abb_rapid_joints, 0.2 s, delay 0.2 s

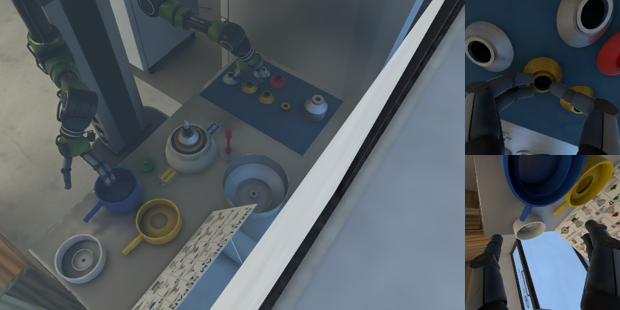R joints 21 -15 127 -37 -100 -46, 397 -435 943, 54 -36 -76, 80 51 32, 126, tips 0 -75 146, 12 74 147, -12 74 147. L joints 3 -6 100 -19 -57 -149, 485 269 801, 1 0 -100, 88 47 1, 22, tips 0 19 128, 12 -20 130, -12 -19 131. Torso joints 677. Base. Camera 1004 -580 1844, -31 44 -85, 81 58 1
T_ROB_R: MoveAbsJ [21.4,-15.2,126.7,-37.3,-99.9,-45.9], vmax, fine, tool0;
T_ROB_R: g_MoveTo 126.1;
T_ROB_R: Set_thumb [0.0,-74.9,145.6];
T_ROB_R: Set_index [11.5,73.7,146.7];
T_ROB_R: Set_middle [-11.5,73.7,146.7];
T_ROB_L: MoveAbsJ [2.6,-6.2,99.6,-19.1,-57.2,-149.4], vmax, fine, tool0;
T_ROB_L: g_MoveTo 21.6;
T_ROB_L: Set_thumb [0.0,19.1,128.4];
T_ROB_L: Set_index [11.5,-20.1,130.4];
T_ROB_L: Set_middle [-11.5,-19.1,130.8];
Set_torso [676.9];
Set_base [0.0,0.0,0.0];

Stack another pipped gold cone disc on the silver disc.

T_ROB_R: MoveAbsJ [21.4,-15.3,126.8,-37.2,-99.9,-45.9], vmax, fine, tool0;
T_ROB_R: Set_thumb [0.0,-74.8,145.6];
T_ROB_R: Set_index [11.5,73.6,146.8];
T_ROB_R: Set_middle [-11.5,73.6,146.8];
T_ROB_L: MoveAbsJ [-3.4,-6.1,105.6,-21.7,-65.1,-145.5], vmax, fine, tool0;
T_ROB_L: g_MoveTo 18.8;
T_ROB_L: Set_thumb [0.0,17.8,128.1];
T_ROB_L: Set_index [11.5,-18.6,129.7];
T_ROB_L: Set_middle [-11.5,-17.1,129.8];
Set_base [0.0,-0.1,0.0];
